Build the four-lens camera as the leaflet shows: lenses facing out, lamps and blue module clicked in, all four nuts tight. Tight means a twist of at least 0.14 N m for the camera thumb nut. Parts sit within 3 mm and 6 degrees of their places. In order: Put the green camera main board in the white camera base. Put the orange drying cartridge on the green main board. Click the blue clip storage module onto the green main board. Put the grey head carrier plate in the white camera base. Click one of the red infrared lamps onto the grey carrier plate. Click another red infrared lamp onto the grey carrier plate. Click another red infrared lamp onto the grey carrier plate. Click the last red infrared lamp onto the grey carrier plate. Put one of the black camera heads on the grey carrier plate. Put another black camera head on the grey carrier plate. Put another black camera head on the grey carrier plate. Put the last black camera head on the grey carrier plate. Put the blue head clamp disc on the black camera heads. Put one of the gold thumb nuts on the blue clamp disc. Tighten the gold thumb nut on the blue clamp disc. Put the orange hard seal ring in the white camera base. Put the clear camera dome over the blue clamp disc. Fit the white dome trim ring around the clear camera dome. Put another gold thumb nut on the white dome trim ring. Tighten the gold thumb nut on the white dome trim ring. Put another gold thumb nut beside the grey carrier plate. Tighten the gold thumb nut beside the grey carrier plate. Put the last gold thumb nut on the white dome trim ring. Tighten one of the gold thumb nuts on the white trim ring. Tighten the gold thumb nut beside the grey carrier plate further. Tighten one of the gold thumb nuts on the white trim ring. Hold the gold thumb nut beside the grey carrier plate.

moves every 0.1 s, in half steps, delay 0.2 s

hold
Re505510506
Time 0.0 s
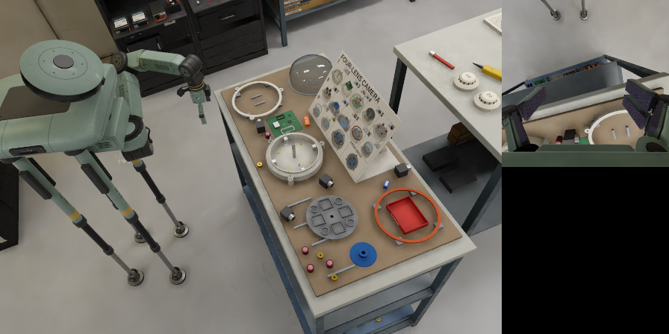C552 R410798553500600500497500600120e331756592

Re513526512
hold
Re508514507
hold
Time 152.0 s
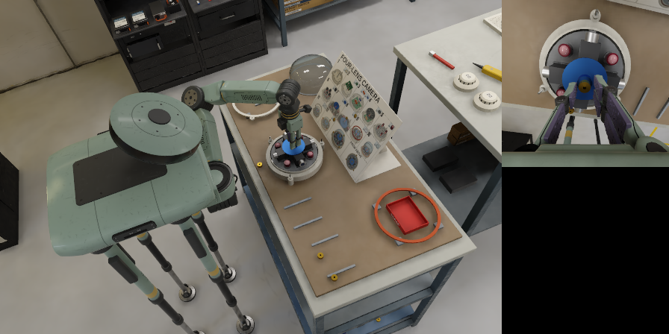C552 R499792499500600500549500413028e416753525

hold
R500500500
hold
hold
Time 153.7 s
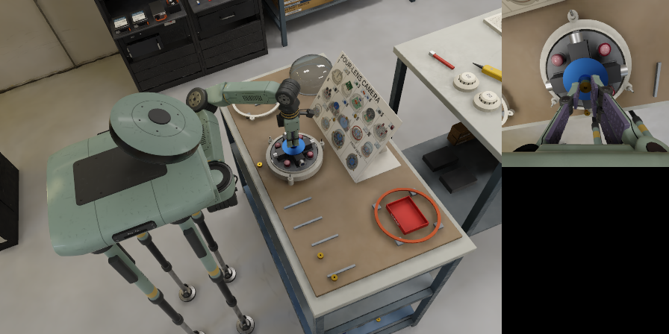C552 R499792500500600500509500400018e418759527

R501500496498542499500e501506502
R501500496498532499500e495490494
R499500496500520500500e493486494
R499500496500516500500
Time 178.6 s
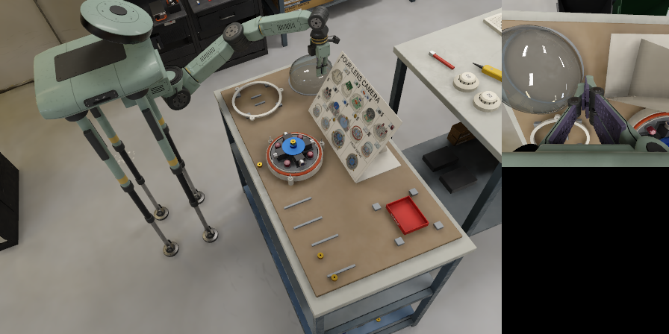C552 R536793588502600492534492406000e451757616

R503562489
R501560496
R500548500
R495530509
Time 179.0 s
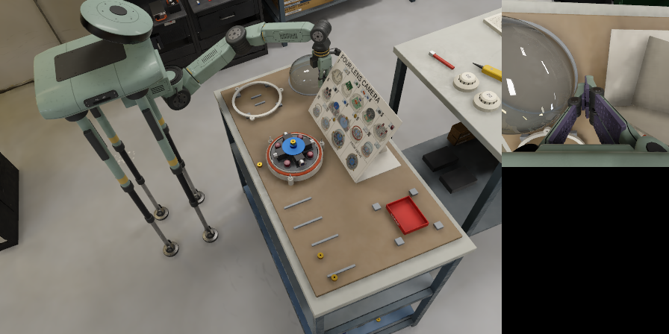C552 R537805585502600492533492406000e452762619

R494512519
R491504531
R487502536
R485502542
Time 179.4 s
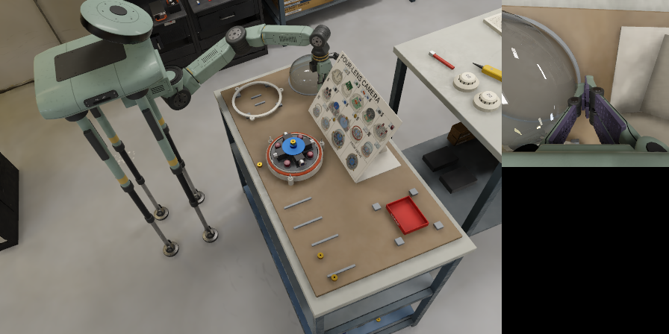C552 R536809587502600492533491406000e451764621

R484500545
R484500545
R485500543
R485500542500500500500
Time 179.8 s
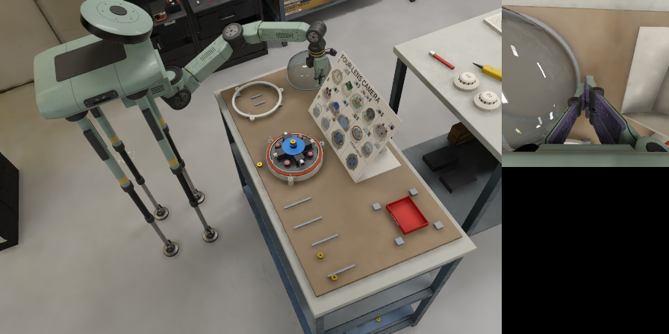C552 R533810595502600492533491406000e447763627

R485500542
R485500542
R486500540
R490500534
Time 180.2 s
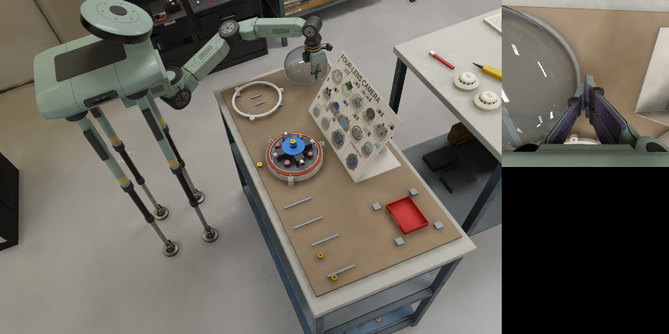C552 R529810605503600492533492406000e442763634

R493500523
R497500511
hold
hold
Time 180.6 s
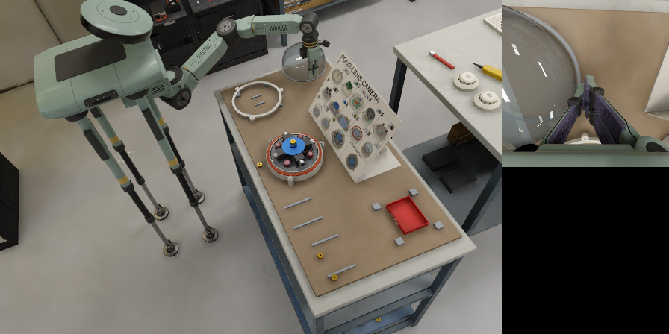C552 R528810610503600492533491406000e440763637

hold
R501490498
R499476496502500501510
R499454498504500501507
R494438505506500502511
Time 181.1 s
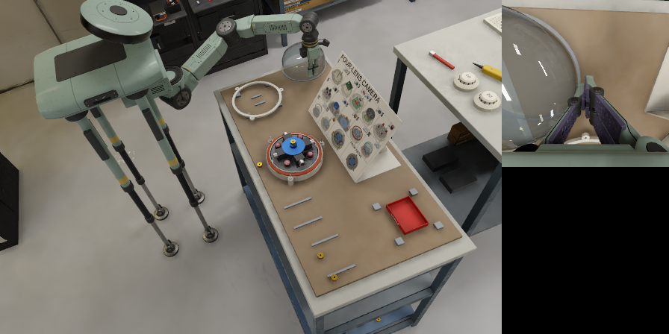C552 R528808610502600492534492406000e440763637

R487430523508500502500
R478432544510500503507
R472446565508500502500
R467464576506500502500
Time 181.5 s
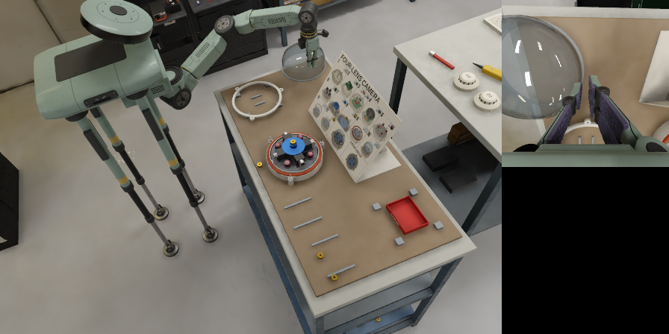C552 R526795613501600497534496406012e440757633

R462478591504498501500
R460488597502494501500
R456496606499488502500
R457500602499482502500
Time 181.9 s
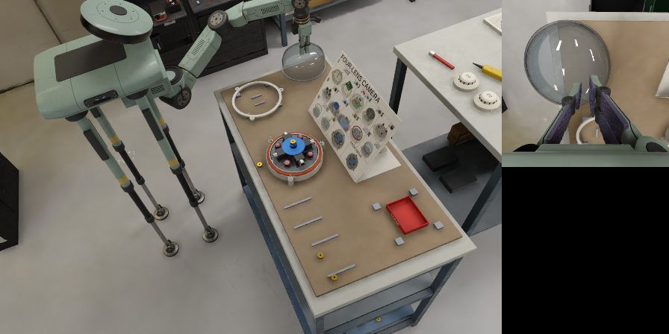C552 R517788633500600500536500407013e431752639

R459506602500476500500
R459508602500472500500
R461512603500472500500
R464512604502474499500
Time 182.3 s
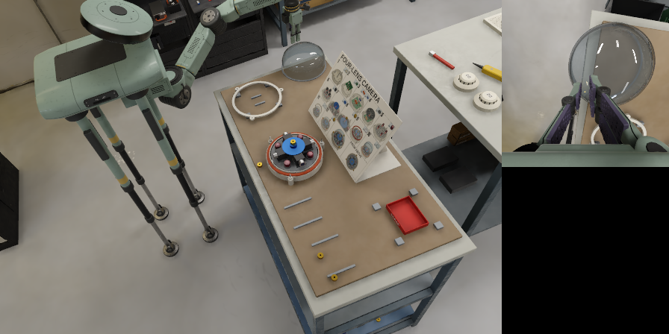C552 R508789654500600500550500413013e422753647

R474516599505480497500
R485520598508486494500
R506528590513500485500
R527534583521514479500
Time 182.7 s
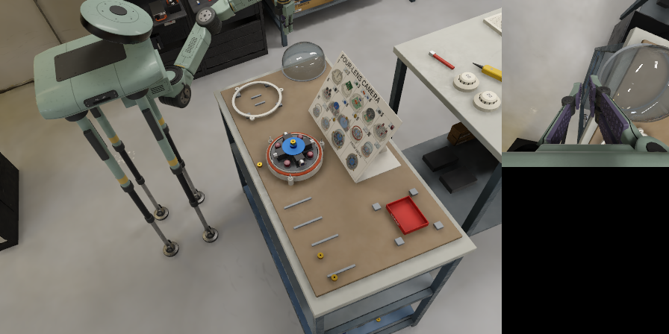C552 R503791673502600501562500422013e418755650

R541538571526524476500
R548538563528532475500
R551538559530536476500
R550536557532536476500
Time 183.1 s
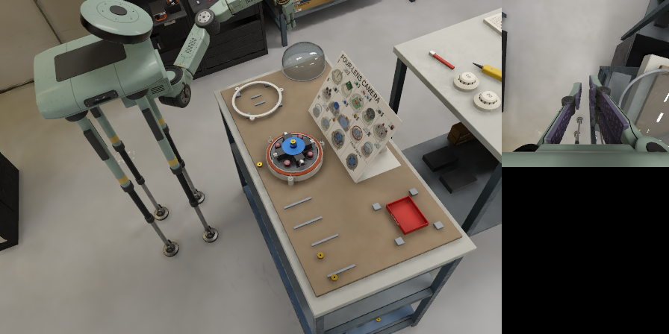C552 R510800692519597516551504414013e414760655

R543530544529532481500
R535524536526528485500
R525514522518520489500
R514508510511512493500
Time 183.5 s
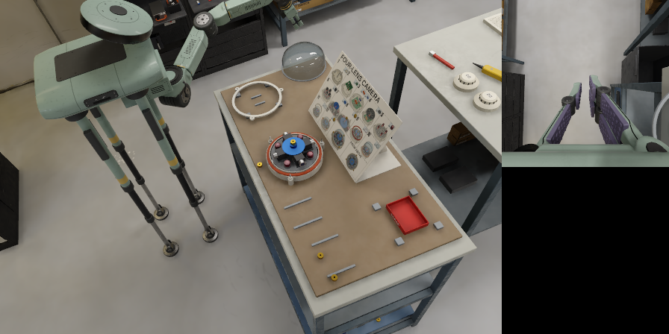C552 R519806702537589528532517407013e411766659

hold
hold
hold
hold
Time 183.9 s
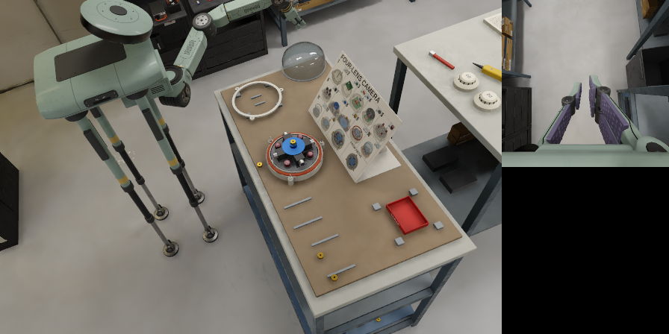C552 R520807704541586530527520406013e409767659

hold
R502500499
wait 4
R502500501501502498500
R507502504505506497500
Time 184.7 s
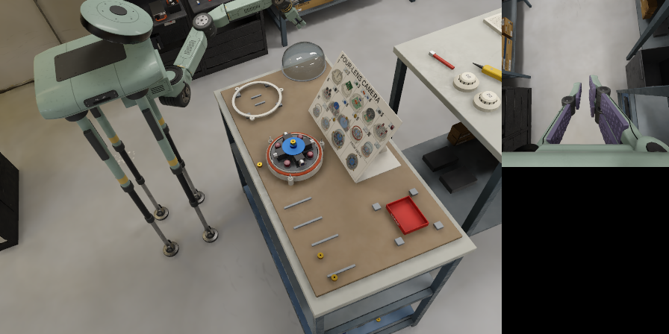C552 R521807703541586530527520406013e410767659

R512506508509512497500
R519512512514518494500e491502503
R524514516520524489500e486500506
R529514515525530487500e483504509
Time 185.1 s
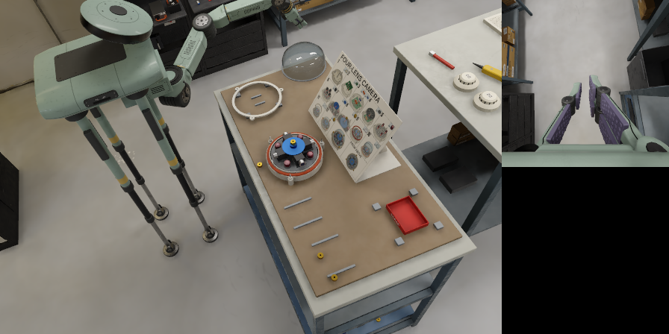C552 R523809705546583532520526405013e409768660

R534516512531536486500e480510511
R535518508536540486500e476514511
R533520502538544484500e474512511
R530520497541548481500e471512512
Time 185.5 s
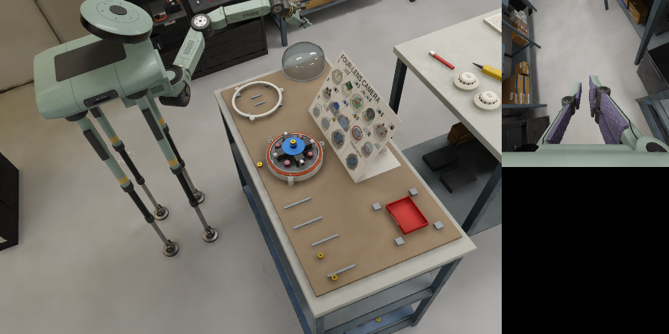C552 R529812707559573535503541409013e406769661

R527520485544550480500e469510512
R518520476544550480500e469516514
R510520466544548478500e465516512
R502518459545546476500e467514511
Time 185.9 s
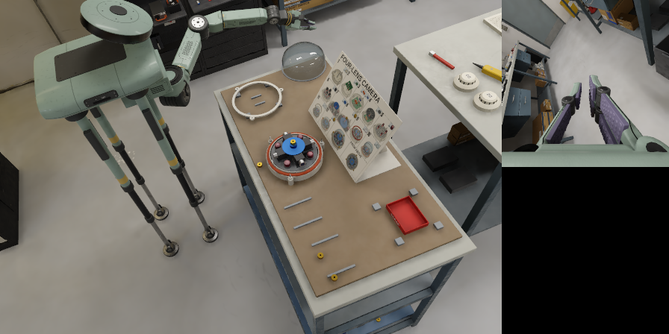C552 R536816705581551528479571433013e400772664

R495516446544546473500
R484516443541544475500e468514509
R477514439537540474500e475502505
R472508441533534474500e478500504
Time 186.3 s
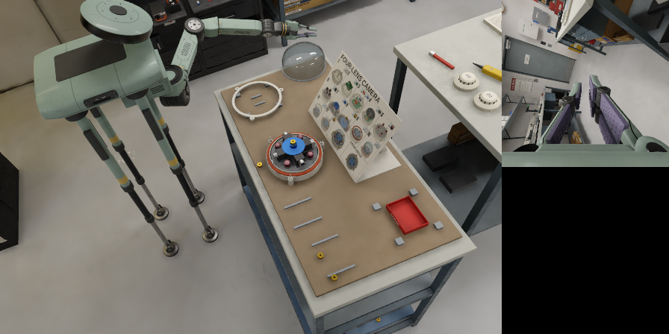C552 R536819696594531514477589462013e394776666

R467508444528530475500e478504504
R467506450524526476500e482504503
R467504457519522479500e489504503
R471502464513516483500e487504502
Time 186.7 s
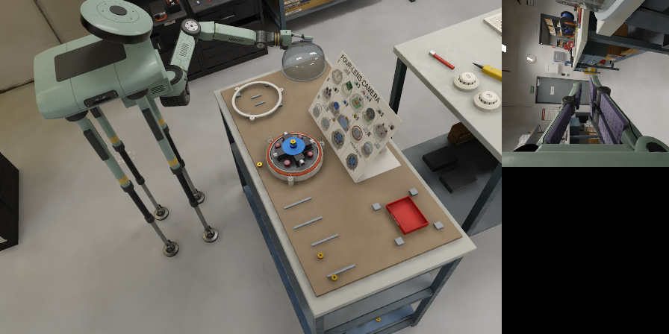C552 R528821683599510494490599491013e388777668

R478500475510512488500e491502502
R486500483507508492500e494500500
R494500492
hold
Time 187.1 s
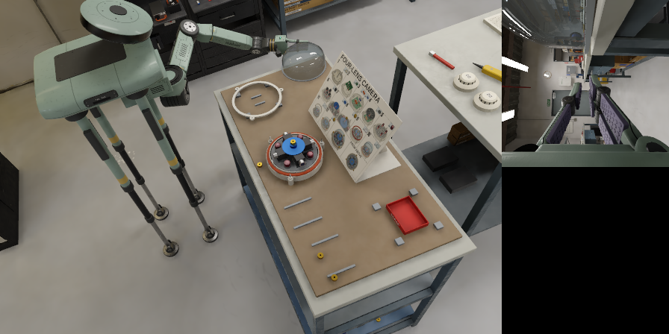C552 R524822677599501486499600499013e385778668

hold
hold
hold
R499500502
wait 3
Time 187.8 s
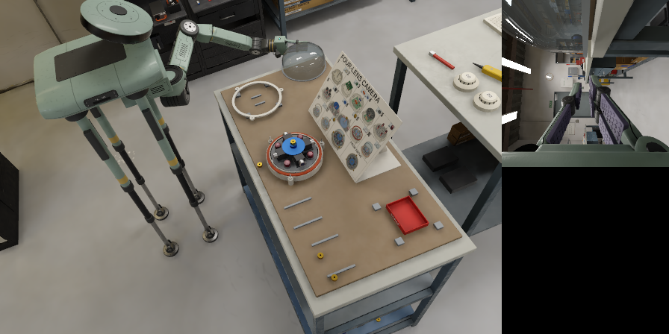C552 R523822677599500485500600500013e385778668

R499500496
R498500491
R498500485
R498500480
R495502474
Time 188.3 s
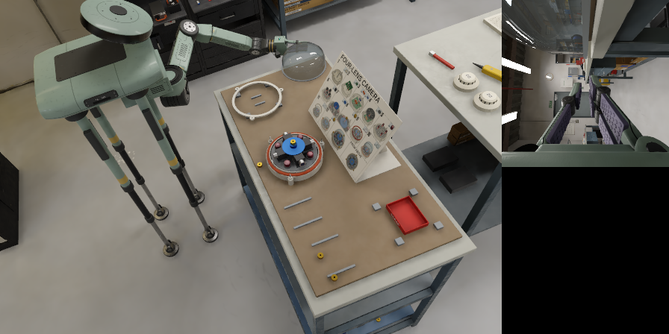C552 R523822676599500485500600500013e385778668

R496500472501500498500
R495502469
R496500472
R497498474
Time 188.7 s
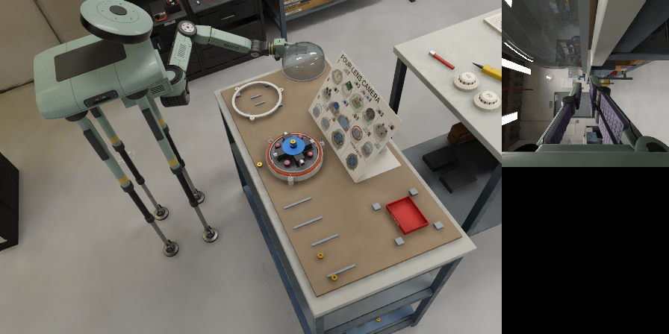C552 R522822670599500485500600500013e382781669

R498500479
R498500487
R498500493
hold
